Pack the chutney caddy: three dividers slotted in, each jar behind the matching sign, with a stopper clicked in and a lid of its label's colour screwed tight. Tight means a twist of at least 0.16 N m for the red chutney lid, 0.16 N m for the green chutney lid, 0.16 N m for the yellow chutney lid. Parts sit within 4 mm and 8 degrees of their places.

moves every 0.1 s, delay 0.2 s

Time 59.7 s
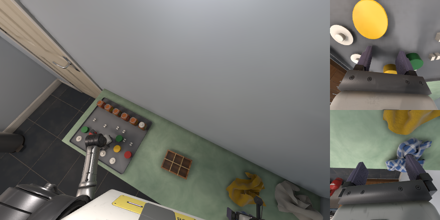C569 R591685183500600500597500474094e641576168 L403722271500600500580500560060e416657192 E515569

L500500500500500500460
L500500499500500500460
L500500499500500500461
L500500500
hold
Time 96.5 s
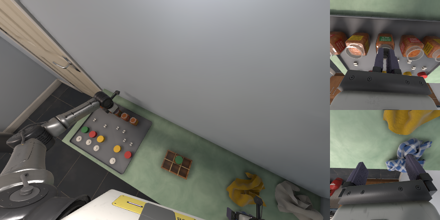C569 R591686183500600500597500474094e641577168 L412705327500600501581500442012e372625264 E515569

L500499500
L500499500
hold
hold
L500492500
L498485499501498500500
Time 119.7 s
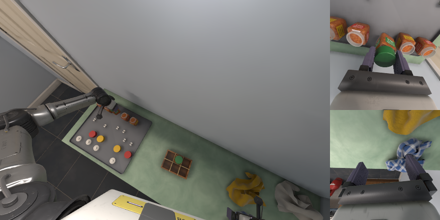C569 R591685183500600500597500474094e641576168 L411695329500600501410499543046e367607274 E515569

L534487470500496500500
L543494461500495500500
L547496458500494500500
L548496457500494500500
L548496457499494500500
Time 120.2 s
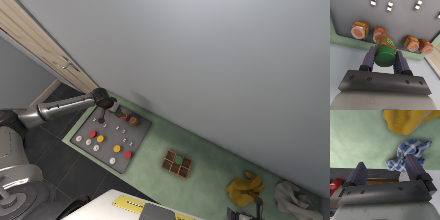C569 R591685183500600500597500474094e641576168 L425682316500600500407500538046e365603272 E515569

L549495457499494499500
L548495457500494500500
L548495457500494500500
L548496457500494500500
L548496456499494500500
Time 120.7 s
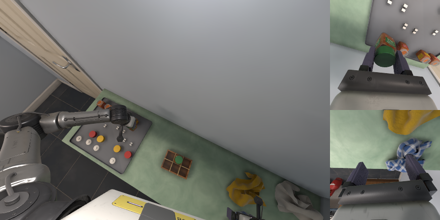C569 R591685183500600500597500474094e641576168 L451680293500600500404500527046e374616275 E515569

L549495457499494499500
L549495457500494499500
L548495457500494500500
L548495456500494500500
L548495456500494500500
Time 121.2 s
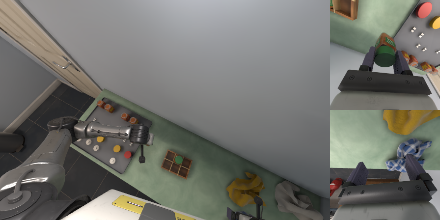C569 R591685183500600500597500474094e641576168 L480677267500600500401500514046e402639276 E515569

L549495457499494500500e564517501
L548495457499494500500e568502514
L545495462500495500500e567494516
L539497464500495499500e562491511
L529503473e545491507
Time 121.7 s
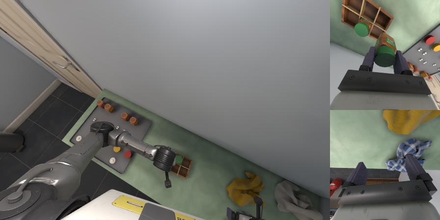C569 R591685183500600500597500474094e641576168 L504675246500600500400500504046e430647276 E515569

L518509484499498500500e528492505
L508512493e513494505
L502512499e504495505
L500509500e500497503
L499504501
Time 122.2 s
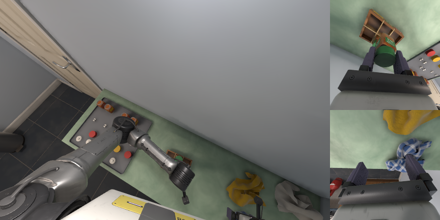C569 R591685183500600500597500474094e641576168 L518679233500600500400500498046e452643281 E515569

hold
L500500500
hold
L500500500
hold
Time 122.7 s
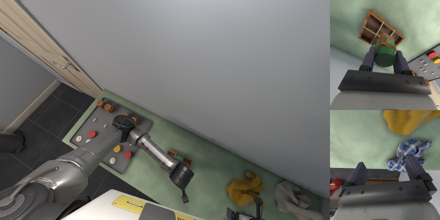C569 R591686183500600500597500474094e641576168 L518681233500600500400500498046e452643281 E515569

hold
L500500500
L500504500501499500500
L500510500
L500517499500499500500
L500522499
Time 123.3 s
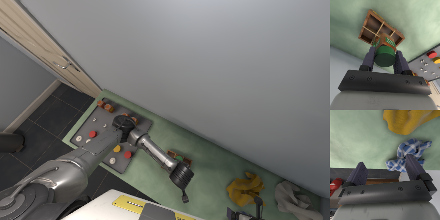C569 R591686183500600500597500474094e641576168 L517681233500600500400500498046e451643281 E515569

L500524500
L500523500
L500518500
L500513500
hold
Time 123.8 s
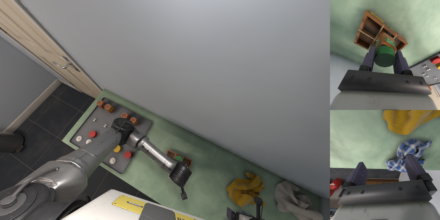C569 R591686183500600500597500474094e641576168 L518694233500600500400500497046e449646278 E515569

L499501500
hold
L500500500
hold
L500501500
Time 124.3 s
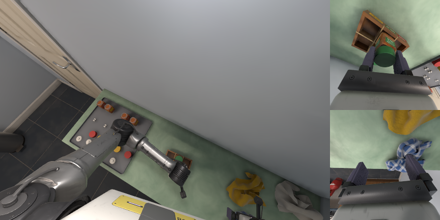C569 R591686183500600500597500474094e641576168 L517697233500600500400500497046e449646277 E515569

L500503500
L500505500
L500505500
L500505500
L500505500
L500504500
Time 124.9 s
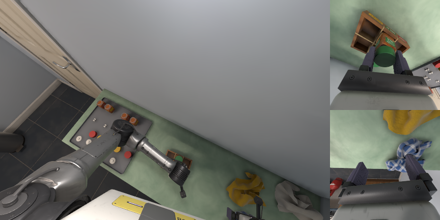C569 R591686183500600500597500474094e641576168 L517699233500600500400500497046e449646277 E515569

L500504501
L500505501
L500505500
L500504500
L501504500
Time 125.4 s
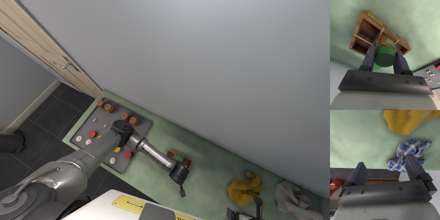C569 R591686183500600500597500474094e641576168 L517702233500600500400500497046e448647276 E515569

L500505500
L500505499
L500505500
L500504500
L500504500
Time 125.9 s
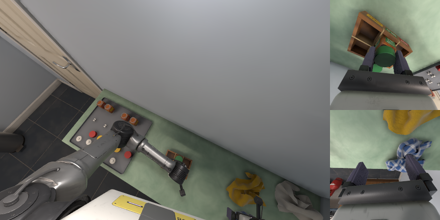C569 R591686183500600500597500474094e641576168 L517705233500600500400500497046e448648275 E515569

L500504500
L500503500
hold
hold
L500503500
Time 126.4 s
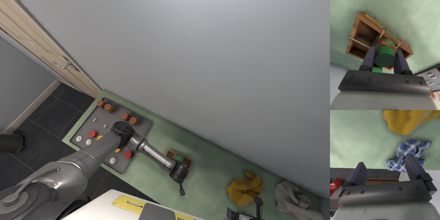C569 R591686183500600500597500474094e641576168 L518706233500600500400500497046e448648275 E515569

L500505500
L500508500500502500500
L500509500500506500500
L499510500500510500500
L499510500500511500500
L499510500500510500500
L499509500500507499500
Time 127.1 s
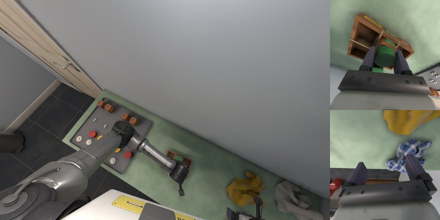C569 R591686183500600500597500474094e641577168 L518707233500600500400500506046e450647276 E515569

L499509500500505500500
L500509500500505500500
L499510500500505500500
L499510500500505499500
L499510500500506500500
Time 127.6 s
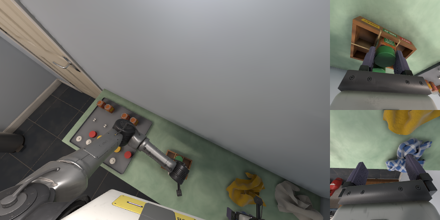C569 R591686183500600500597500474094e641577168 L518706233500600500401500514046e451646277 E515569

L499510500500506500500
L499510500500505500500
L500500499500499500500
hold
L501500500
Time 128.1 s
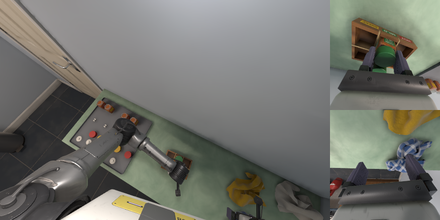C569 R591686183500600500597500474094e641577168 L518706233500600500402500520046e451645278 E515569

hold
hold
L500500500500497500500
L500500500500493500510
L500500500500494500507
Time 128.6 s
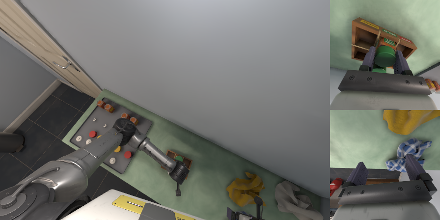C569 R591685183500600500597500474094e641576168 L518706233500600500402500518046e451645278 E515569

hold
hold
hold
hold
hold
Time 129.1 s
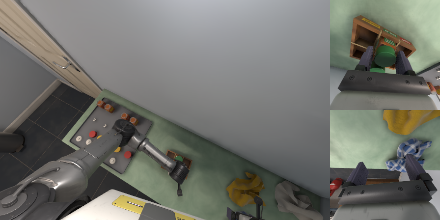C569 R591685183500600500597500474094e641576168 L518706233500600500401500511055e450646277 E515569

hold
L500493500
L500485500
L496480501500497500500
L490480501500492500500
L477487502500483500500
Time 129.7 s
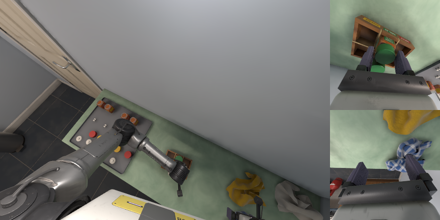C569 R591685183500600500597500474094e641576168 L518702233500600500401500511053e450645278 E515569

L464496504500474500500
L451501505500465500500
L443503506500458500477
L440505506500455500500
L439506506500455500500
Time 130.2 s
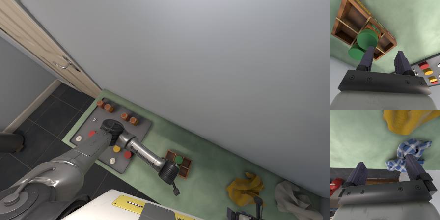C569 R591685183500600500597500474094e641576168 L503697235500600500404500473053e433647276 E515569

L439507506500455500500
L439507506500455501500
L439507506500455501500
L439507506501454500500
L439507506501454500500
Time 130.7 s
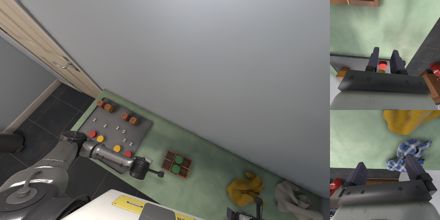C569 R591686183500600500597500474094e641576168 L470700238500600500457500410030e393643262 E515569

L439506506500455500500e451458480
L440506507500455500500e457455485
L440506507500455500500
L444506505500458500500
L452506505500464500500
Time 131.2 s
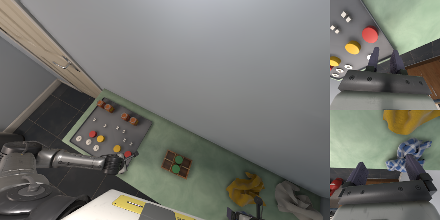C569 R591685183500600500597500474094e641576168 L437704242500600500540500408030e363622249 E515569

L465510504500474500500
L477513503500483500500
L490514501500491500500
L497513500
L501510499
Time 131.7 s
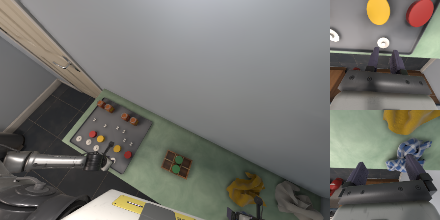C569 R591685183500600500597500474094e641576168 L414708244500600500584500446030e353607245 E515569

L500505500
hold
L500500500
hold
hold
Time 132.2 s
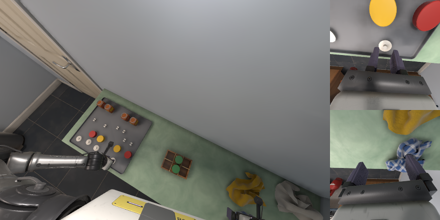C569 R591685183500600500597500474094e641576168 L413713244500600500586500448030e354610244 E515569

L500505500
L500510500
L500516499
L500518499
L500516499
L500512500
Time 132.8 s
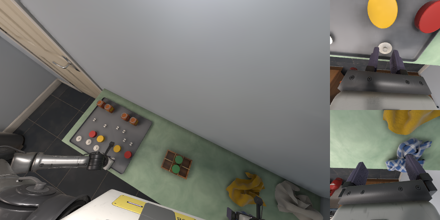C569 R591685183500600500597500474094e641576168 L413717244500600500586500448030e356612244 E515569

L500506500
hold
hold
L500500500500500500470
hold
hold
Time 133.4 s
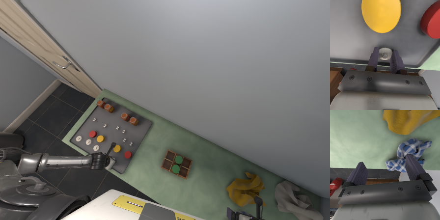C569 R591685183500600500597500474094e641576168 L413722244500600500586500448030e357616243 E515569

hold
hold
hold
hold
hold
hold
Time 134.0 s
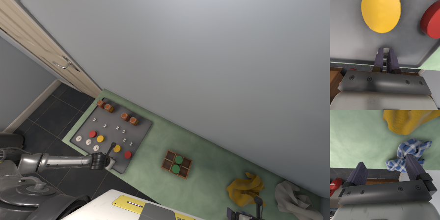C569 R591685183500600500597500474094e641576168 L413722244500600500586500448012e357616243 E515569

hold
L500493500
L501485502500499500500
L504478511501494500500
L510475522501489500500
L517477537500482500500
L523480548500475500500e507503517
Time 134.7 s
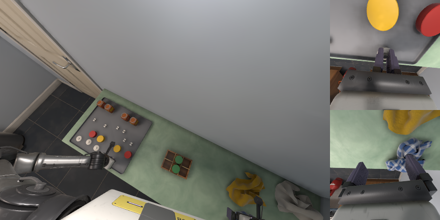C569 R591685183500600500597500474094e641576168 L414715247500600501589500454012e355612245 E515569

L526480554500472500500
L527479556500471500500
L526480556500471500500
L526480557500471500500
L527479557500471500500
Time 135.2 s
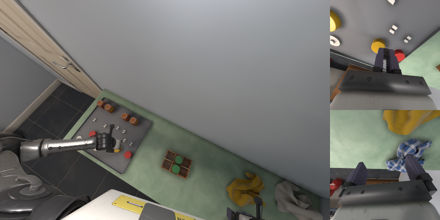C569 R591686183500600500597500474094e641577168 L427703274500600500600500500012e361616254 E515569

L527479556501471500500e524517523
L524482550501474500500
L520486543500478500500
L514495531500484500500
L509503520501490500500
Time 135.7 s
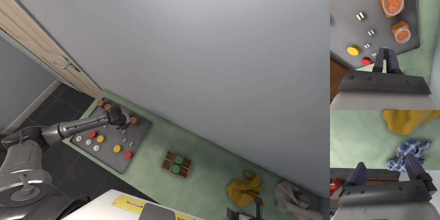C569 R591686183500600500597500474094e641577168 L441693303500600500586500550012e374625265 E515569

L504510509501495500500
L501512503
L500509500
L500504499
L500502500
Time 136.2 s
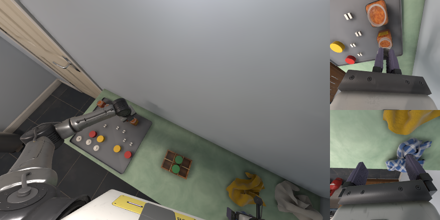C569 R591686183500600500597500474094e641577168 L444695310500600500579500562012e378629267 E515569

hold
hold
hold
L500507499
L501514499
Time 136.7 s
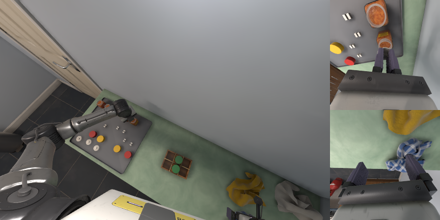C569 R591686183500600500597500474094e641577168 L444697310500600500579500561012e379630266 E515569

L501517499
L501516500
L501513500
L500511500
L499509500
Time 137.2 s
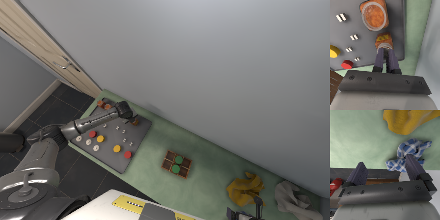C569 R591686183500600500597500474094e641577168 L445704310500600500579500561012e381632266 E515569

L499511500
hold
L500510499
hold
hold
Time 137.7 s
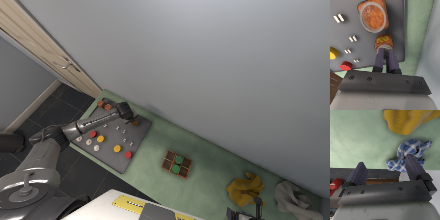C569 R590686183500600500597500474094e641577168 L445706310500600500579500561012e382633265 E515569

L500504499500500500500
L500500499500500500510
L500499499500500500508
hold
hold
hold
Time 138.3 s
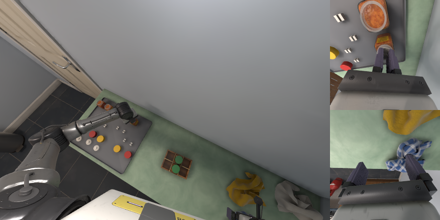C569 R591686183500600500597500474094e641577168 L445705310500600500579500561012e381633265 E515569

hold
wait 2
L500492500
L499485498500499500500
L494485490500497500500e487489498
L487490478499494500500
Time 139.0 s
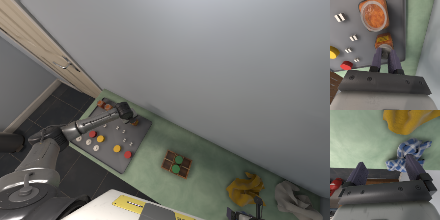C569 R591686183500600500597500474094e641577168 L445704310500600500579500561020e381633265 E515569

L479495462499490500500
L473500450500487500500
L470505444500486500500
L469508443500485500540
L470510444500485500500
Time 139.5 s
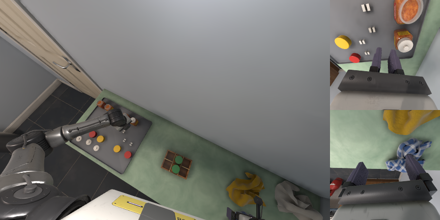C569 R591686183500600500597500474094e641577168 L435699292500600500567500574020e366623253 E515569

L472511447500486500500e477476477
L478513459499489500500
L485514473499493500500
L493516486500496500500
L498515495
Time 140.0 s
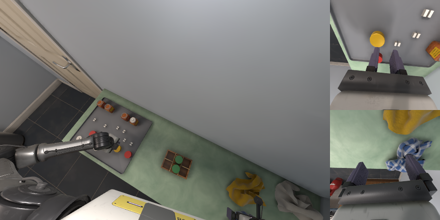C569 R590686183500600500597500474094e641576168 L421704267500600500549500587033e356614243 E515569

L500510500
L500505501
hold
hold
L500500500
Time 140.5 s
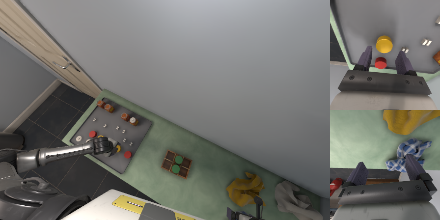C569 R591686183500600500597500474094e641576168 L419711263500600500545500589060e357616240 E515569

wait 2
L500507499
L500514499
L500519499
L500520499
L500518500
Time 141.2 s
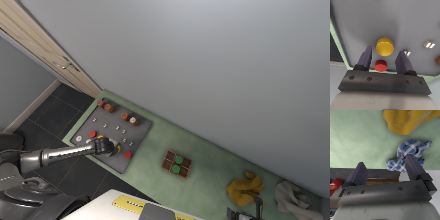C569 R591686183500600500597500474094e641577168 L419715263500600500546500589060e358619240 E515569

L500514500
L500507500
L500502500
hold
L500500500500500500460
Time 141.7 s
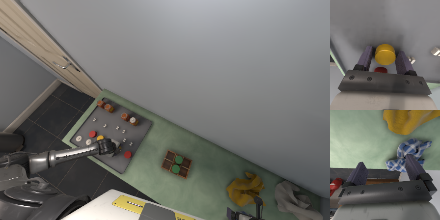C569 R591686183500600500597500474094e641577168 L419722263500600500546500589060e361624238 E515569

L500500500500500500460
L500500500500500500460
hold
L500500500500500500460
L500500500500500500460
L500500500500500500490
L500500500500500500490
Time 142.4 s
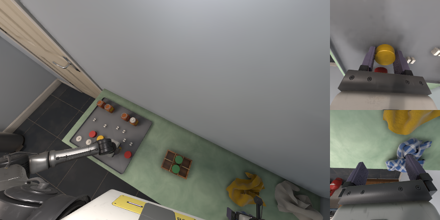C569 R591686183500600500597500474094e641577168 L419722263500600500546500589046e361624238 E515569

L500500500500500500490
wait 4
L500493501
L501485502
L505476510500497499500
L511471520500494500500
L518470534500491500500
L524471544500489500500e511508521
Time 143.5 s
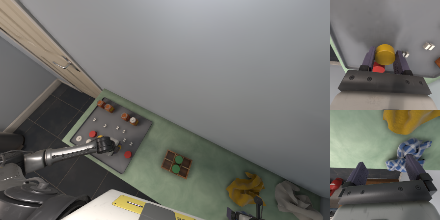C569 R591686183500600500597500474094e641576168 L421714266500600500543500590046e359621239 E515569

L527471549500488500500e516512524
L528471550500487500500e519515524
L527471550500487500500
L526472549500487500500
L523475544500488500500
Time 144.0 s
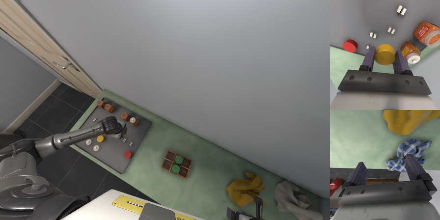C569 R591686183500600500597500474094e641577168 L434698290500600500522500598046e365625250 E515569

L520480536500491500500
L514492525500494500500
L508503515500496500500
L503510507
L501511502501499500500
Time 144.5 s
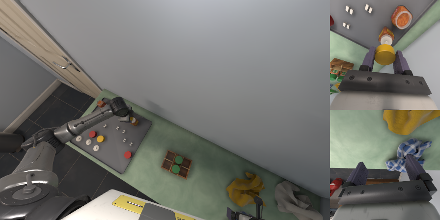C569 R591686183500600500597500474094e641577168 L444689309500600499505501600046e378632261 E515569

L500508500
L500504499
hold
hold
hold
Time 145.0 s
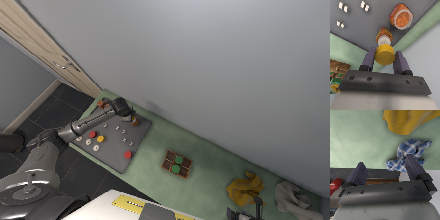C569 R591686183500600500597500474094e641577168 L445693310500600500503500600046e380634262 E515569

L500506500
L499512499
L500518498
L500520498e504504499
L500518499
L499514501
